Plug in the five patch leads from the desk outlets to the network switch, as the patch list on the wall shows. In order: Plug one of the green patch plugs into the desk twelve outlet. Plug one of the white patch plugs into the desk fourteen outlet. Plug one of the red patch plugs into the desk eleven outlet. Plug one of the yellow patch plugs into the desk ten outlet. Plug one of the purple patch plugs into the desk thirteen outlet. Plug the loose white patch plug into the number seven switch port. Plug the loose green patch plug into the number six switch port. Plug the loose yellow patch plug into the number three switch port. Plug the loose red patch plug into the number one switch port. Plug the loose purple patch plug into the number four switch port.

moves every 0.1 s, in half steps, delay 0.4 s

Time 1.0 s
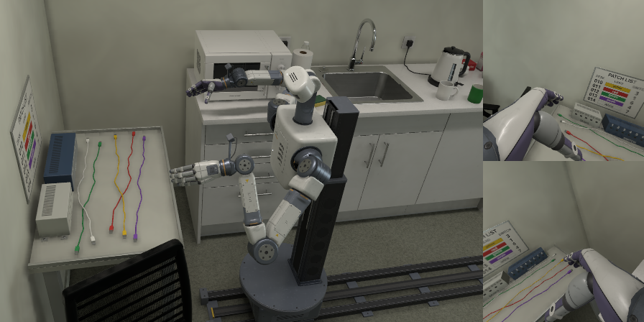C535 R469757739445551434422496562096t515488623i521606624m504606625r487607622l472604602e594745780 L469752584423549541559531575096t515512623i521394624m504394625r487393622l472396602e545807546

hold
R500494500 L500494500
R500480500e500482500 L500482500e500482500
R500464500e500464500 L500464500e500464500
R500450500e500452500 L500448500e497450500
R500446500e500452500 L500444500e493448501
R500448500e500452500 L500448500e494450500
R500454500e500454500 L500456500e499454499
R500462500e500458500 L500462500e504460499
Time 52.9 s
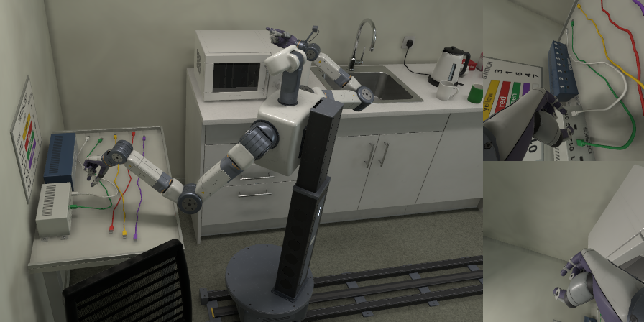C535 R550683776412463470463512592015t515526625i516567625m506544575r490540566l479539559e663744739 L375794612456584467561501420015t515475624i515432625m507457574r490460566l478460559e475795596

L539514452500458500500
L541514450500460500500
L538516450500460500500
L536522452500458497500
L532530453500458497500
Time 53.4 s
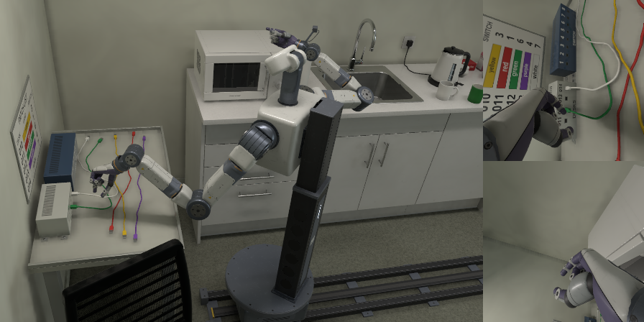C535 R550683776412463470463512592015t515526625i516567625m506544575r490540566l479539559e663744739 L386797599471584455585501447015t515475624i515432625m507457574r490460566l478460560e483802596

L528540457499458499500
L522550463499458499500
L515558470500458500500
L507558479500464500500
L503552486500476500500
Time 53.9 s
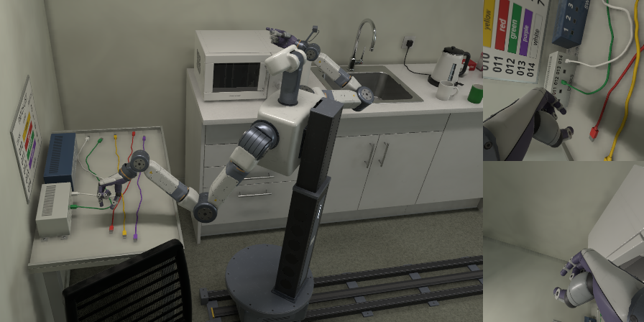C535 R550683776412463470463512592015t515526625i516567625m506544575r490540566l479539559e663744739 L396803587489585448598500480015t515475624i515432625m507457574r490460566l478460559e490806597

L500538492500486500500
L501520496
hold
hold
hold
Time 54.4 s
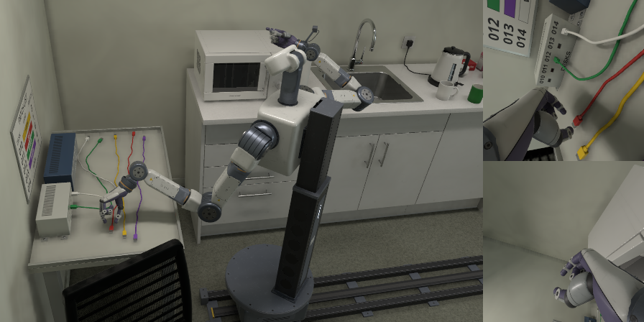C535 R549683776412463470463512592015t515526625i516567625m506544575r490540566l479539559e663744739 L399816581505585447600500510015t515475624i515432625m507457574r490460566l478460560e494809602

L500512500499500499500
L500522500
L500526500
L499520501
L499512501
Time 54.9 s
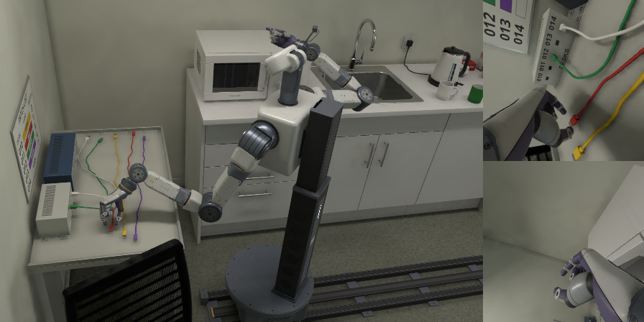C535 R550683776412463470463512592015t515526625i516567625m506544575r490540566l479539559e663744739 L399818581506585448599500511015t515475624i515432625m507457574r490460566l478460559e495809602

hold
hold
hold
Lt500495500i500505500
hold
